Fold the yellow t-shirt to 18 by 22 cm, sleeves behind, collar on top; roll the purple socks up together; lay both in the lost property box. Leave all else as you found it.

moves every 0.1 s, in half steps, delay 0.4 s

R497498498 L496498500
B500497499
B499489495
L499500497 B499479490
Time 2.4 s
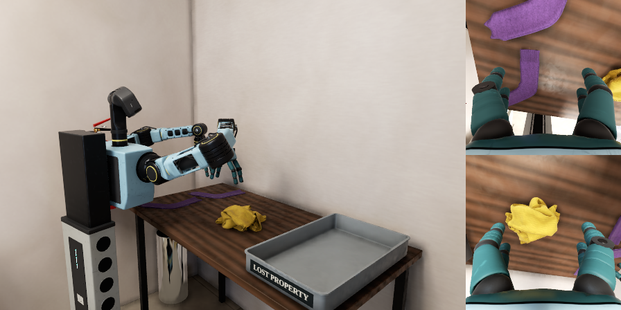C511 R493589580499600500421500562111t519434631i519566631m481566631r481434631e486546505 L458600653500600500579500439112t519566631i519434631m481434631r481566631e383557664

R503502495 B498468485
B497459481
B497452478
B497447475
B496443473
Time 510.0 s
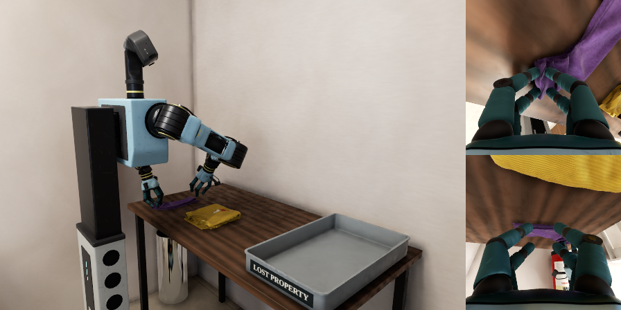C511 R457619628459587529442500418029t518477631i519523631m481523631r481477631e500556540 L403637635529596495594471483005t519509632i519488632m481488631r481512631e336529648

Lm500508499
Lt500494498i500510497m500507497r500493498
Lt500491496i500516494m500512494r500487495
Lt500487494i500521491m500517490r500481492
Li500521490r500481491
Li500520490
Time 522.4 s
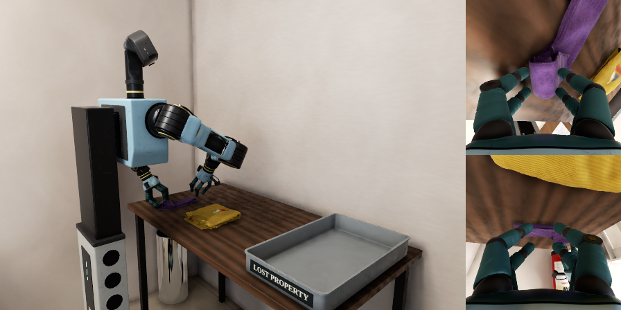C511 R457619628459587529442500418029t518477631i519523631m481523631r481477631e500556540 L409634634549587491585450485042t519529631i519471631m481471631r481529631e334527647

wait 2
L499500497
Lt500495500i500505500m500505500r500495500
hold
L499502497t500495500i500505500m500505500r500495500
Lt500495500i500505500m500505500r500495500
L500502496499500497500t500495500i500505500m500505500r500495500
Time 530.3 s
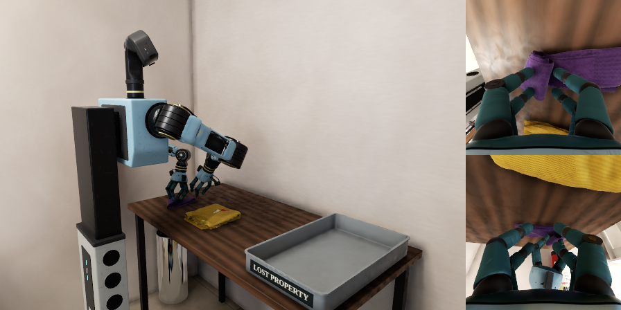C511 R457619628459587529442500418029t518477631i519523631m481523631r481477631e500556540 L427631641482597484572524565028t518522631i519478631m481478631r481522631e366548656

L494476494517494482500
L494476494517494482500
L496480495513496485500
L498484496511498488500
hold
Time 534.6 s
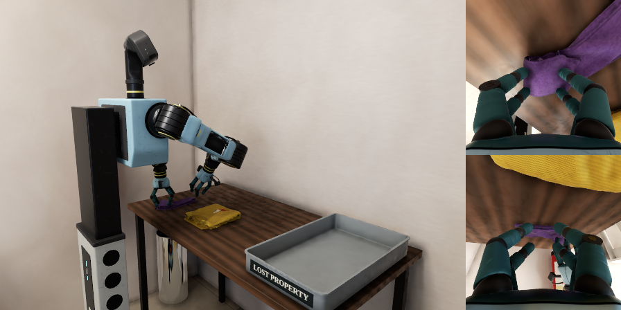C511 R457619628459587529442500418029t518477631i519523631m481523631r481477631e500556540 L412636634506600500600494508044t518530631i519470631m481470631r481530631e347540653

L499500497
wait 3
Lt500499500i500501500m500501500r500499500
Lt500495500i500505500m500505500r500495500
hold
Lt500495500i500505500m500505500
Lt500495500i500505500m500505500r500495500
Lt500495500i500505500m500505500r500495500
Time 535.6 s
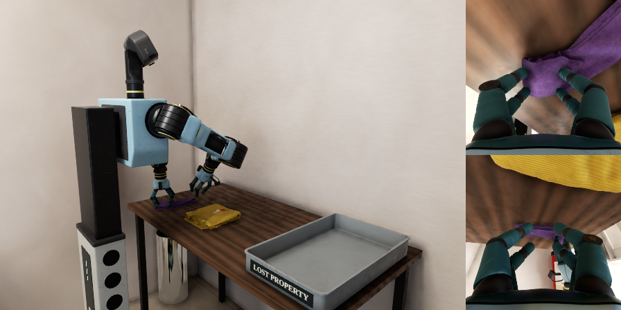C511 R457619628459587529442500418029t518477631i519523631m481523631r481477631e500556540 L412637634506600500600494508044t518530631i519470631m481470631r481530631e347541653

Lt500495500i500505500m500505500
Lt500495500i500505500m500505500r500496500
Lt500495500i500505500m500505500r500495500
Lt500495500i500505500m500505500
Lt500495500i500505500m500506500r500495500
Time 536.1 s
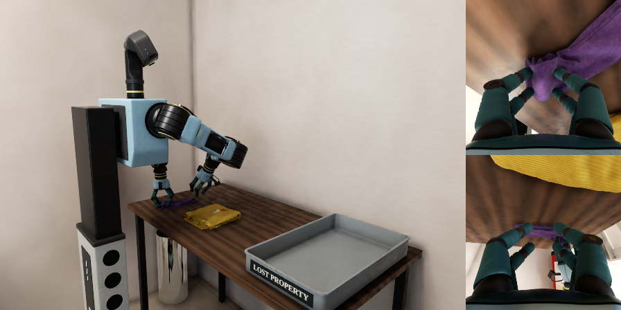C511 R457619628459587529442500418029t518477631i519523631m481523631r481477631e500556540 L412637634506600500600494508029t518523631i519477631m481477631r481523631e347541653

Lt500494500i500505500m500506500r500495500
Lt500494500i500506500m500506500r500495500
Lt500494500i500506500m500506500r500495500
Lt500493500i500506500m500507500r500495500
Lt500493499i500507499m500507499r500494500
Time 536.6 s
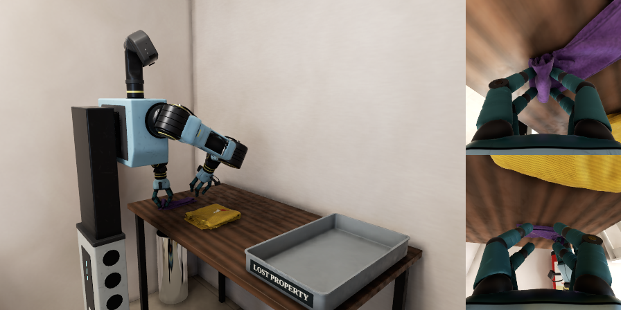C511 R457619628459587529442500418029t518477631i519523631m481523631r481477631e500556540 L412637634506600500600494508017t518516631i519483631m481483631r481518631e347541653

Lt500497499i500508499m500508499r500494500
Li500504498m500509498r500493499
Lm500504498
Lt500492497i500509496m500509496r500491496
Lt500489496i500514495m500513494r500486494
Lt500487495i500518493m500518492r500483492
hold
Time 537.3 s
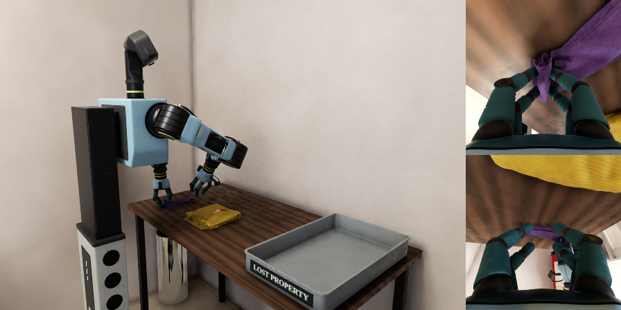C511 R457619628459587529442500418029t518477631i519523631m481523631r481477631e500556540 L412637634506600500600494508010t518513632i519486632m481489633r481514633e347541653

Lt500488495m500517492
hold
hold
hold
hold
L498500496
hold
hold
hold
hold
L498500499
hold
hold
hold
L498498496
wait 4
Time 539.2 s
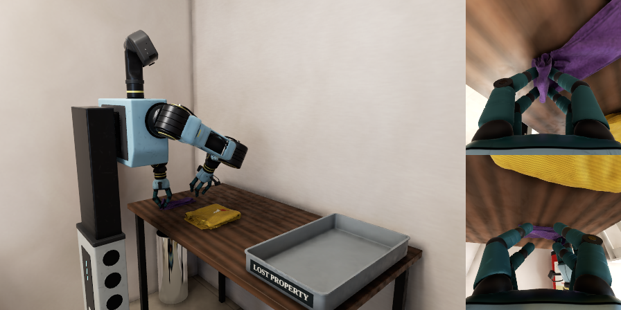C511 R457619628459587529442500418029t518477631i519523631m481523631r481477631e500556540 L412637634506600500600494508008t518511632i519487632m481489632r481512632e347541653

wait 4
L499494497500498504500
L501488498501498507500
L501478498500498512500
L501472498499500518500
L504468498498498524500e530504512
L505468498497496526500e539508513
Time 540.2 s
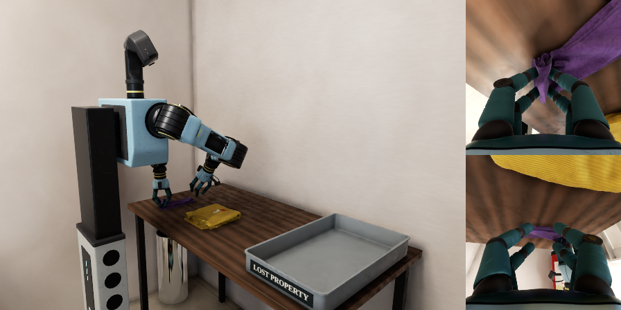C511 R457619628459587529442500418029t518477631i519523631m481523631r481477631e500556540 L411637634505600500600495508008t518511632i519487632m481489632r481512632e347540653

L507472499497494530500e548514513
L507476499496492535500
L510478499495490536500
L512478500496490535500
L510482499498492529500
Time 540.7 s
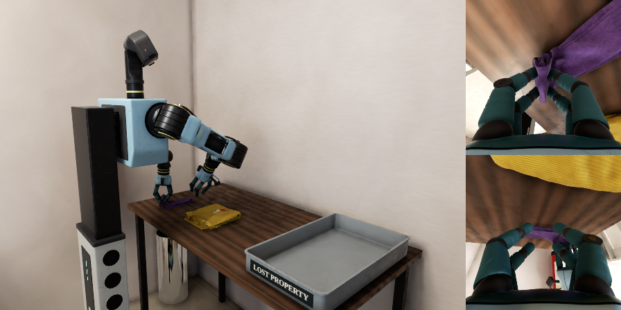C511 R457619628459587529442500418029t518477631i519523631m481523631r481477631e500556540 L412631634492600499599508510007t518510632i519487632m481489632r481512631e351541654

L507488499498496520500
L504494498500498512500
hold
hold
Lr500486494
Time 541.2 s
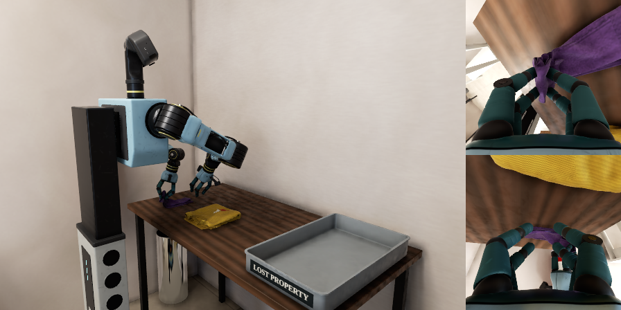C511 R457619628459587529442500418029t518477631i519523631m481523631r481477631e500556540 L413626635468594494593533515007t518509631i519486633m481489632r481511631e363545656

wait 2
L503500499499496506500
L506500501496494511500
L510502503494490519500
L513502505495488525500
L515504506495486529500
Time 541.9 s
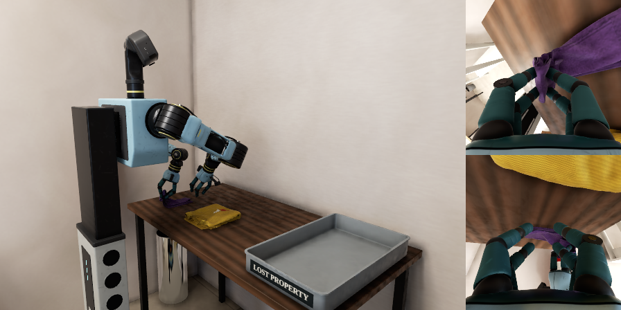C511 R457619628459587529442500418029t518477631i519523631m481523631r481477631e500556540 L414626635463593494591537516007t518509631i519486633m481489632r481511631e365546657

L516506504495484529500
L518510505494484522500
L517512507496486516500
L515516506497488510500
L513518505498488508500
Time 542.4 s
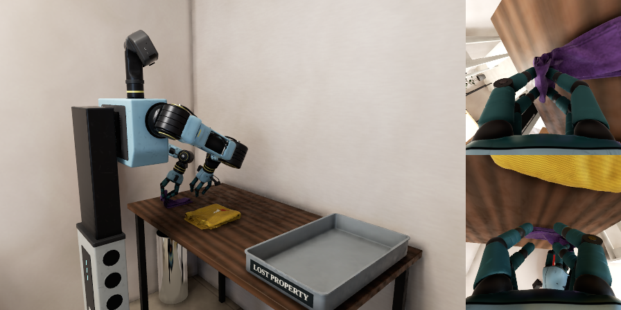C511 R457619628459587529442500418029t518477631i519523631m481523631r481477631e500556540 L416626636451586487583551521007t518509631i519486633m481489632r481511631e373550656

L510520506500488504500
L510522506501488503500
L507518504
L505512503500494500500
L503506499
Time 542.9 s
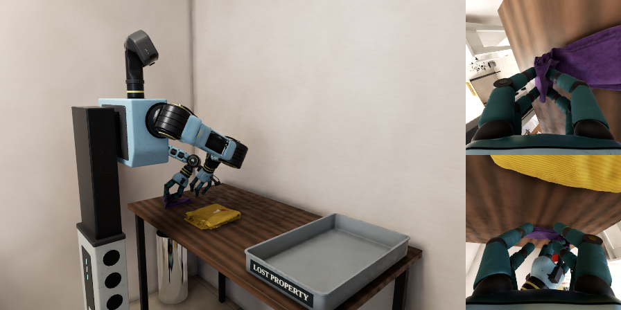C511 R457619628459587529442500418029t518477631i519523631m481523631r481477631e500556540 L419629638442578478573562527007t518509631i519486633m481489632r481511631e382554654

L501502498
hold
hold
hold
hold
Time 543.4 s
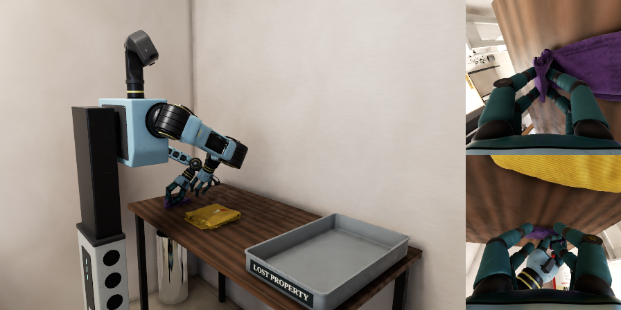C511 R457619628459587529442500418029t518477631i519523631m481523631r481477631e500556540 L420633639442577474571563531007t518509631i519486633m481489632r481511631e384555653

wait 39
L503498499504498493500t501493497i500516493m500514494r500489495
L506498501508498486500t501502499i500506496m500503497r500498498
L508496502512496479500t500510500i500495498m500492499r500508500
L508496502511496476500t500512500i500492499m500489499r500510500
L508498502511496476500t500511500i500491499m500489499r500511500
L508498502510496478500r500507500
L508498502510496478500t500502500i500498500m500497500r500503500
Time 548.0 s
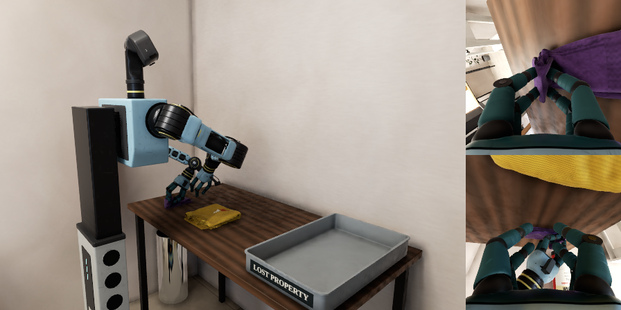C511 R457619628459587529442500418029t518477631i519523631m481523631r481477631e500556540 L421633640447581476574559533009t519511631i519486632m481488632r481512631e382555654

L507498504510496478500r500499500
L505500503511496476500t500499500m500501500r500499500
L506502501511496476500
L506502501511496476500
L506502501510496478500
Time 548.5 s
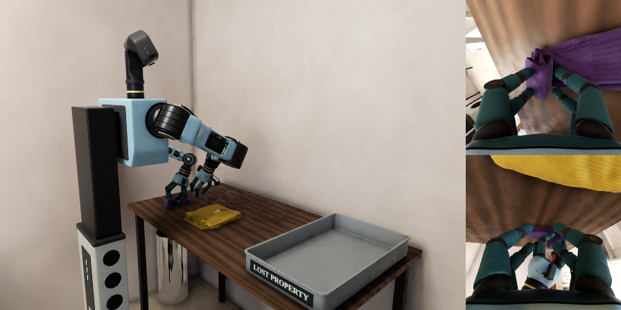C511 R457619628459587529442500418029t518477631i519523631m481523631r481477631e500556540 L424633641462591482581542540030t519523631i519477631m481477631r481523631e375552655

L504500500508498486500
hold
hold
hold
L498496499502500497500
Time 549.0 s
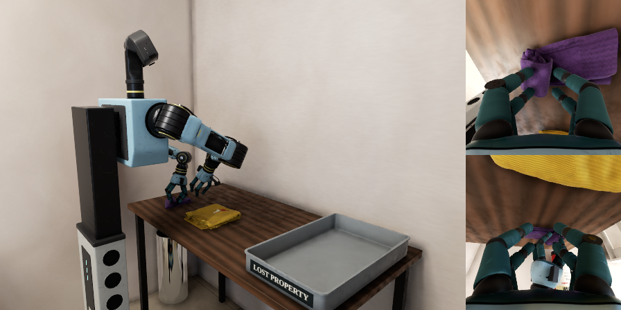C511 R457619628459587529442500418029t518477631i519523631m481523631r481477631e500556540 L425634642479597489586524545029t519522631i519478631m481478631r481522631e368550656

L498492499504500493500
L498488499505500487500i500501500
L499484497507500483500
L498480499509500480500
L497480498509500480500
L493480496510500483500
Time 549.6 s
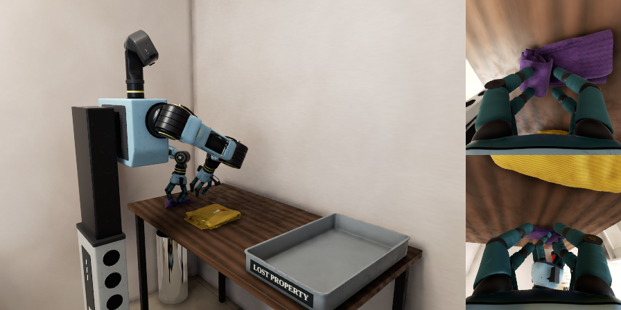C511 R457619628459587529442500418029t518477631i519523631m481523631r481477631e500556540 L426633642482598491586520546029t519522631i519478631m481478631r481522631e366549656

L492482493509500484500
L491482492508500486500
L489484491507500488500
L489488491505500491500
L491492492502500492500
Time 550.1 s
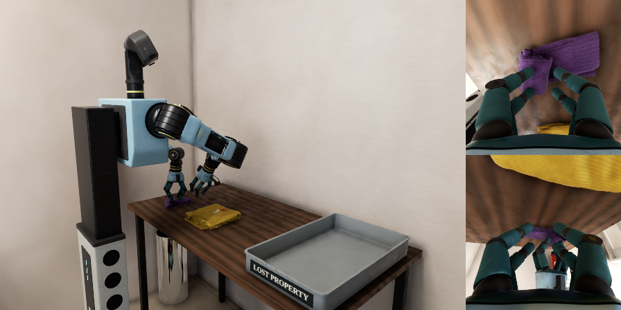C511 R457619628459587529442500418029t518477631i519523631m481523631r481477631e500556540 L425630643495600497588506547028t519522631i519478631m481478631r481522631e359545656

hold
hold
hold
hold
hold
